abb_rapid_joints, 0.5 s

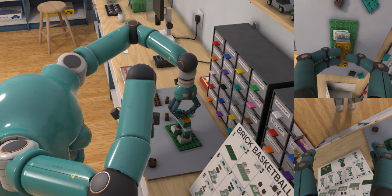R joints 124 63 -60 120 118 -101 6, 366 -102 278, 0 1 -100, 9 100 1, 126, tips 0 -75 146, 12 74 147, -12 74 147. L joints 97 82 -69 108 -84 86 73, 487 287 109, 0 -1 -100, 91 41 -1, 8, tips 0 14 128, 12 -12 129, -12 -12 129. Torso joints 403. Base. Camera 445 -827 955, -8 82 -57, 100 9 -1
T_ROB_R: MoveAbsJ [123.7,62.7,-59.9,120.0,117.7,-101.2,5.6], vmax, fine, tool0;
T_ROB_R: g_MoveTo 126.1;
T_ROB_R: Set_thumb [0.0,-74.9,145.6];
T_ROB_R: Set_index [11.5,73.6,146.7];
T_ROB_R: Set_middle [-11.5,73.6,146.7];
T_ROB_L: MoveAbsJ [97.5,82.0,-69.4,108.1,-83.6,85.9,73.2], vmax, fine, tool0;
T_ROB_L: g_MoveTo 8.1;
T_ROB_L: Set_thumb [0.0,13.5,127.7];
T_ROB_L: Set_index [11.5,-11.8,129.0];
T_ROB_L: Set_middle [-11.5,-11.6,128.8];
Set_torso [403.0];
Set_base [0.0,0.0,0.0];

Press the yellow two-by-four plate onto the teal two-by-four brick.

T_ROB_R: MoveAbsJ [123.8,62.5,-59.9,119.6,117.6,-101.4,5.5], vmax, fine, tool0;
T_ROB_L: MoveAbsJ [95.9,81.8,-70.0,108.4,-85.1,84.4,73.4], vmax, fine, tool0;
T_ROB_L: g_MoveTo 15.6;
T_ROB_L: Set_thumb [0.0,16.6,131.8];
T_ROB_L: Set_index [11.5,-16.1,132.5];
T_ROB_L: Set_middle [-11.5,-16.7,131.9];
